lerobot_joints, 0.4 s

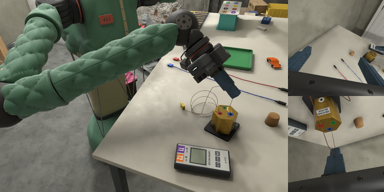R joints 80 35 -70 111 -137 77 -123, 863 -30 1028, 76 20 -62, -26 97 0, 0. L joints 83 70 -57 118 77 -57 -158, 782 339 1203, 79 -40 -46, -47 -88 -4, 110. Torso joints 544. Camera 1100 -434 1367, -67 40 -63, 55 83 -6
{"right_j1.pos": 79.8, "right_j2.pos": 35.3, "right_j3.pos": -69.8, "right_j4.pos": 111.2, "right_j5.pos": -136.9, "right_j6.pos": 77.3, "right_j7.pos": -122.6, "right_grip.pos": 0, "left_j1.pos": 83.4, "left_j2.pos": 69.7, "left_j3.pos": -56.5, "left_j4.pos": 117.6, "left_j5.pos": 76.7, "left_j6.pos": -56.8, "left_j7.pos": -158.2, "left_grip.pos": 100, "t1.pos": 543.7}

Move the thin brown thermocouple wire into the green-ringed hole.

{"right_j1.pos": 78.8, "right_j2.pos": 36.1, "right_j3.pos": -70.1, "right_j4.pos": 114.6, "right_j5.pos": -141.1, "right_j6.pos": 76.9, "right_j7.pos": -119.9, "right_grip.pos": 0, "left_j1.pos": 83.4, "left_j2.pos": 69.6, "left_j3.pos": -56.6, "left_j4.pos": 117.6, "left_j5.pos": 76.7, "left_j6.pos": -56.7, "left_j7.pos": -158.2, "left_grip.pos": 100, "t1.pos": 543.8}
